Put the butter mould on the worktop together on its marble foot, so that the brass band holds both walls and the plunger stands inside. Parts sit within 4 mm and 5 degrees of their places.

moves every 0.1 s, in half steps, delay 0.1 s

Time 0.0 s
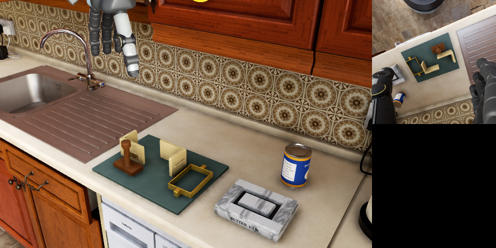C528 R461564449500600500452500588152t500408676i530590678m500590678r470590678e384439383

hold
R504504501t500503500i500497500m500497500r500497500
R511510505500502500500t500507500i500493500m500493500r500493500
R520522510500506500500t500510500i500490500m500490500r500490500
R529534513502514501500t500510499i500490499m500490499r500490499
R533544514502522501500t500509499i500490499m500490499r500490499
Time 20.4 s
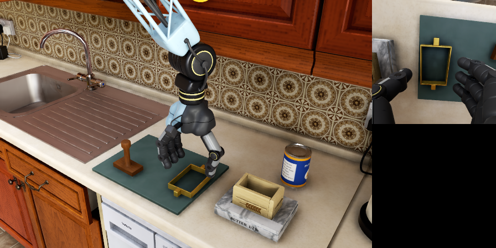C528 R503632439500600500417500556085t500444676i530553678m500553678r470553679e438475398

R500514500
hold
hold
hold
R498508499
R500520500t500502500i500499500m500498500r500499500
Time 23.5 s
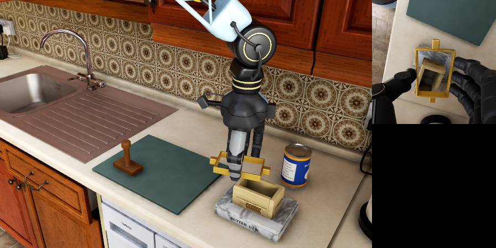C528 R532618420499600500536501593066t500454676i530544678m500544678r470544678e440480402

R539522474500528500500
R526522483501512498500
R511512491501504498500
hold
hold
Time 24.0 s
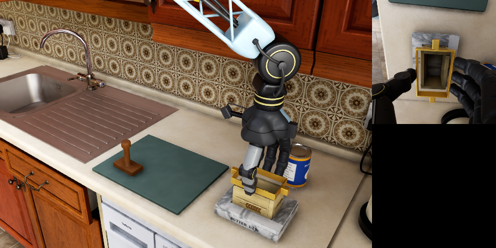C528 R542623413499600500557500582066t500454676i530544678m500544678r470544678e447488402

hold
R501502498498500499500
R502508499
R502512501
R500516500
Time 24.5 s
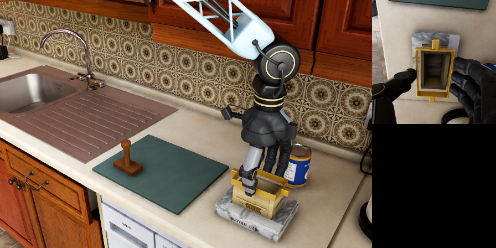C528 R542624413500600499557501582066t500454676i530544678m500544678r470544678e447489402

R500518500
R500518500
R498526499e505516510
R498530499
R500528500
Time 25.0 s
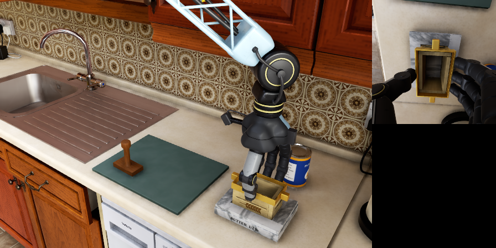C528 R542628413500600499557501582066t500454676i530544678m500544678r470543678e448491403

R501524498
R500522500
R498520499
hold
hold
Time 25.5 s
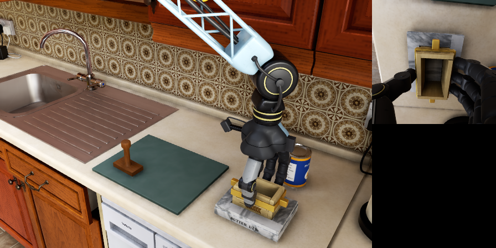C528 R542632413500600499557501582066t500454676i530544678m500544678r470543678e450493404

R500506500t500517497i500491499m500491499r500491499
R500500500t500506499i500497500m500497500r500497500
Rt500499500i500501500m500501500r500501500
hold
Ri500501500m500501500r500501500
Rt500499500i500501500m500501500r500501500
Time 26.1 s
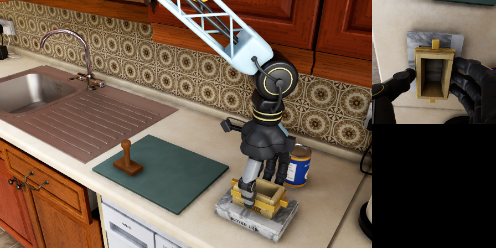C528 R542632413500600499557501582070t500452676i530546678m500546678r470545678e449493404

Rt500497500i500503500m500503500r500503500
R498494499
R498480499t500494500i500506500m500506500r500506500
R493462502t500503500i500497500m500497500r500497500
R478448510t500508500i500492500m500492500r500492500
R461442520502500499500t500512500i500488500m500488500r500488500
R437448529505502497500t500512500i500488500m500488500r500488500
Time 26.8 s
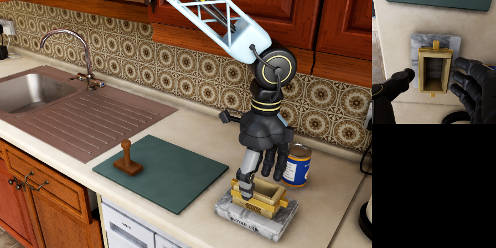C528 R540625414500600499557501582071t500451676i530546678m500546678r470546678e446488403

R420458537t500512500i500489500m500489500r500490500
R413468541502502499500t500504500i500498500m500498500r500498500e433442513
R410476542505502497500i500500501m500500501r500499500e434446511
R410482542505502497500t500502500i500498500m500498500r500497500
R408486541505502497500t500504500i500498500m500498500r500498500
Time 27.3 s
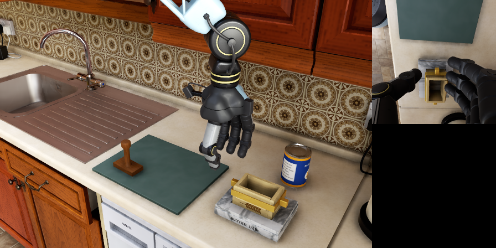C528 R519614425503600504558495581048t500463676i530535678m500535678r470535678e429471405

R408492543505504497500t500512497i500494498m500494498r500494498
R408496543504504499500t500501500i500498500m500498500r500499500
R408498543504502499500
R410500544505502497500t500497501
R408502543505502497500
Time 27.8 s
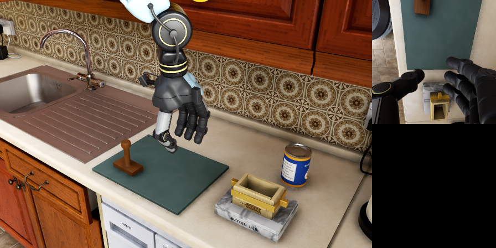C528 R494612437506599508560490579040t500468675i530531678m500531678r470531678e412459406

R408504543505502497500e445478509
R410506544505502497500
R413508541
R423512535502502499500
R437514529
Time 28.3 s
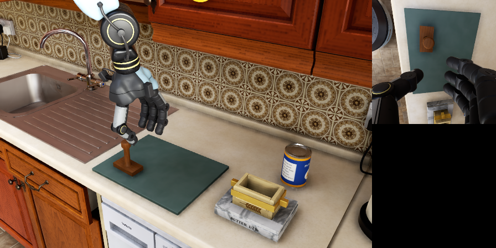C528 R469613448510599512561484577041t500467676i530532678m500531678r470532678e398454408

R454514522502500501500
R471512512
R490506505
R498502501
hold
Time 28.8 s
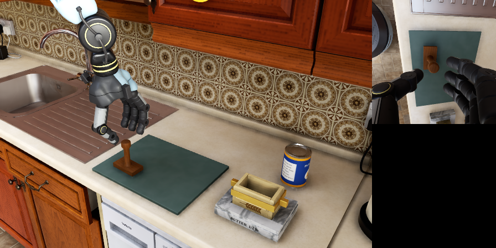C528 R458616454511599513562483577041t500467676i530532678m500531678r470532678e394453410

R501500498
hold
hold
R500508500
R501520502i500499500
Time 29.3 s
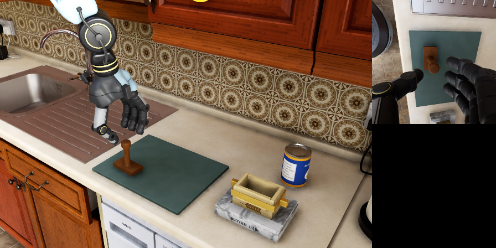C528 R458616454510599513562483577041t500467676i530532678m500531678r470532678e394453410

R501530502t500503500i500496500m500496500r500496500
R502536501t500507500i500492500m500492500r500492500
R500532500t500510500i500490500m500490500r500490500
R500524500t500511500i500489500m500489500r500489500
R500512500501502498500t500502500i500499500m500499500r500499500
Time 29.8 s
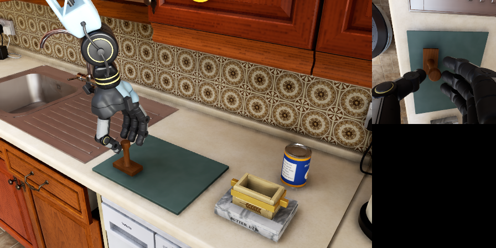C528 R458625454510599513562483577026t500474676i530523678m500524678r470524678e399457413

Rt500504499i500498499m500498499r500498499
R500502500t500507498i500498499m500495498r500498499
Rt500508497
Rt500508497i500496499m500493498r500496499
R505488497m500492498
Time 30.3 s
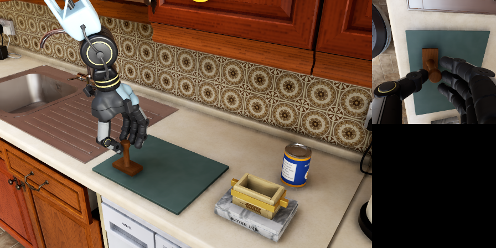C528 R458626454511599513562483576022t500478675i530519677m500523678r470519677e400458413

R515472492
R537458480500498500500t500506498m500491498
R564452469i500499500r500499500e508486473
R582454462e519492472
R590460456e530498471
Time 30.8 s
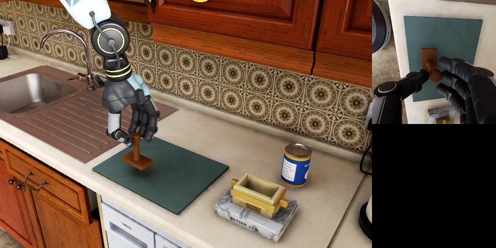C528 R469616449511599513562483577022t500478675i530516677m500523679r470517677e400455409

R593464455500498500500e536502471
R594468453e539506474
R594472453500498500500e540510479
R595474453
R595478453
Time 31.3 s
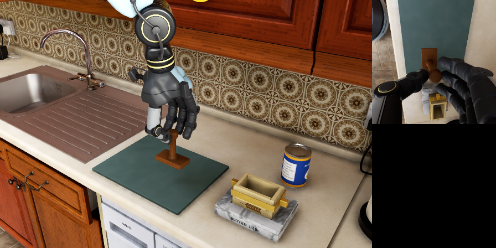C528 R494608436510599513560483578022t500478675i530516677m500523679r470516677e409456401

R595480453501498498500
R595482453
R595484453500498500500i500499500m500490497
R597488454
R597494454
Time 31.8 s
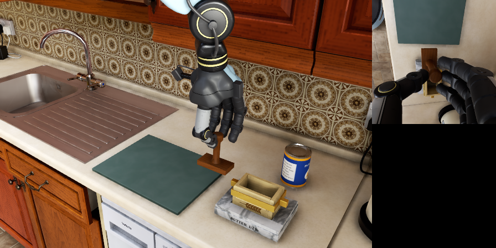C528 R520603424510599514559483579022t500478675i530516677m500523679r470516677e423461396

R589502456501500498500e553538489
R579508461
R558514474
R534520483
R514516494
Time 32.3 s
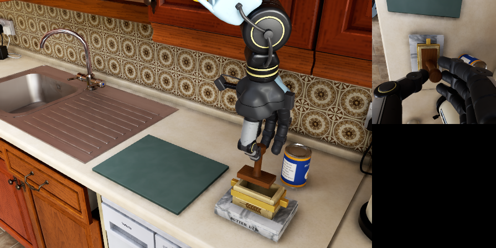C528 R541605414510599514559483579022t500478675i530515677m500523679r470516677e437471392

R505506497
hold
hold
R498500499502498499500
R497502497503498497500
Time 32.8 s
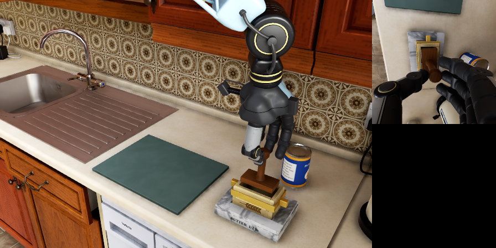C528 R542607413510598514559483579022t500478675i530515677m500523679r470516677e439473392

R497506495505500497500
R498508499505500497500
R500512500
R501516498
R500522500
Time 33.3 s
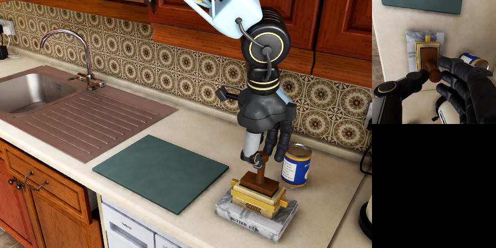C528 R542609412512598517558479579022t500478675i530515677m500523679r470516677e440473389

R500526500
R498530499
R498534499
R500532500t500506499m500489496r500499500
R500528500
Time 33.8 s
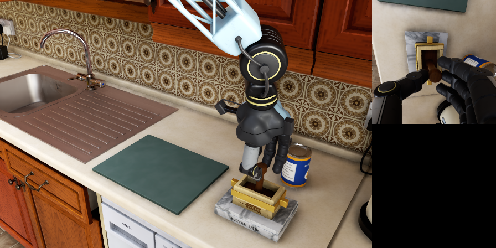C528 R542617412512598517558479579022t500478675i530515677m500523679r470516677e443476389

R500522500
R500514500
R500506500t500504499i500501500m500491497r500501500
Rt500503499
Rm500490497
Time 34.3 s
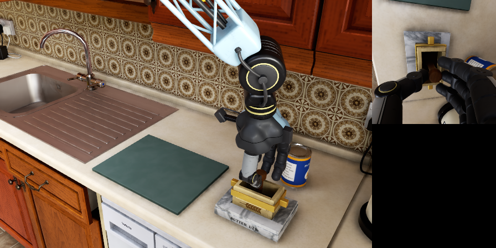C528 R542621412512598517558479579022t500478675i530516677m500523678r470516677e445478390

Rt500505499
Rt500504499m500492498
Rt500501500m500497499
R498498499t500499500m500501500
Ri500501500r500501500
R500498500t500499500
R500492500t500498500i500502500m500501500r500502500
R501484498t500496500i500504500m500503500r500504500
R499468498t500493500i500510501m500506500r500509501
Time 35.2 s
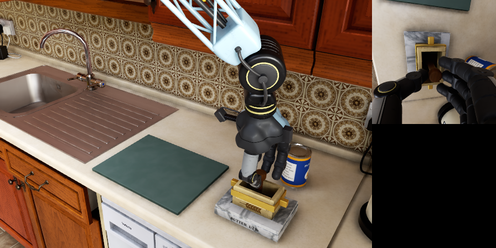C528 R542620412512598517558479579025t500477676i530517677m500525679r470517677e445478390

R496454499t500490500i500513501m500508499r500512501e479476502
R487444496t500488500i500514501m500510499r500514501e469466499
R473440492t500491500i500510500m500506499e462458493
R458442485i500506500m500503500r500507500e453452488
R447448482r500503500e448450484
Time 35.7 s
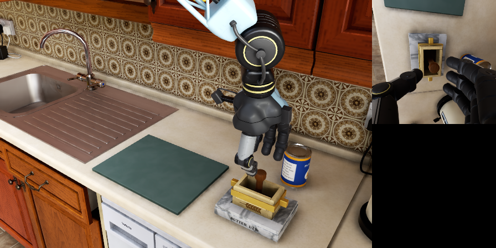C528 R539608411513598517558479579048t500464676i530533678m500536678r470533678e438470388

R447464482e455456484
R457478485e466468488
R476492491e483484495
hold
R500500500
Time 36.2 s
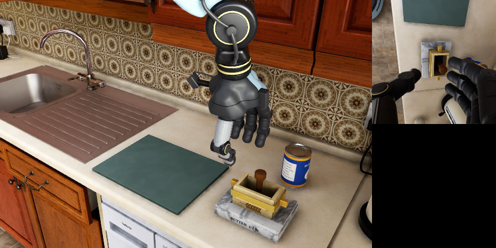C528 R527599407513598517558478579051t500462676i530535678m500536678r470535678e427460385

hold
hold
hold
hold
hold
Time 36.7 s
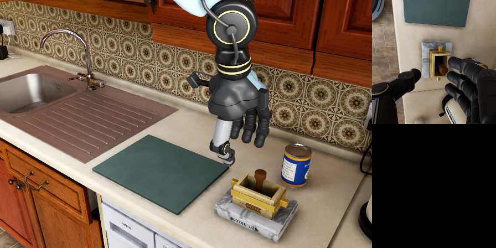C528 R527599407512598517558479579051t500462676i530535678m500536678r470535678e427460385

hold
hold
hold
hold
hold
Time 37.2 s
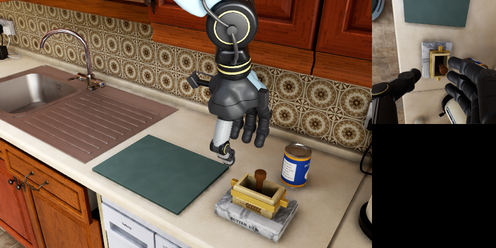C528 R527599407512598517558479579051t500462676i530535678m500536678r470535678e427460385

done
